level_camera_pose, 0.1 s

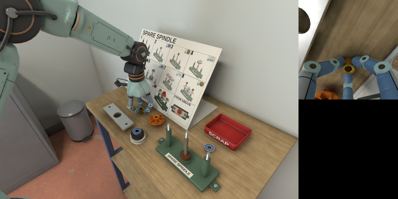R -74 468 566, -1 100 -1, 78 1 63, 16, tips 0 -16 145, 14 8 146, -15 8 146. Base. Camera 486, -5 59 80, 100 9 0
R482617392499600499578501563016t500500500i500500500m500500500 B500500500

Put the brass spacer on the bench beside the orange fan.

R482617392499600499578501563022t500496500i503502500m496502500
